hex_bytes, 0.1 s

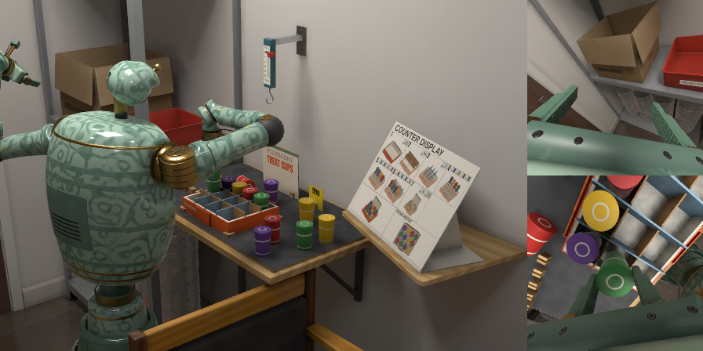R -176 903 2357, 0 100 0, -13 0 -99, 50. L -847 611 2588, 19 41 89, 75 53 -40, 110. Base. Camera 1033, 0 36 93, 100 1 0

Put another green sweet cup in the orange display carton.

7F98028AE80080080095F800800800800800800000800800800
